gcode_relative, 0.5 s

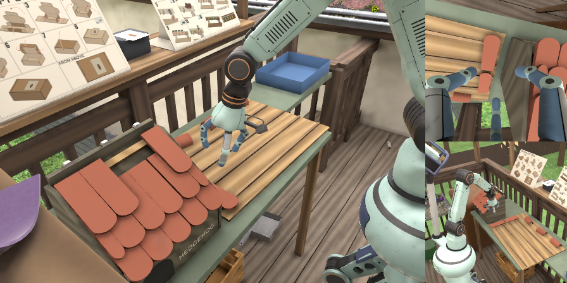R 453 93 205, 20 9 -98, 57 80 19, 77, tips 0 -46 146, 41 23 146, -40 23 146. Base. Camera 166 743 728, 36 -74 -57, -91 -40 -4

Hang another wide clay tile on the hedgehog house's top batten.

G91 G1 X-7.0 Y0.6 Z-55.8 A-3.0 B4.2 C19.6 S77.2
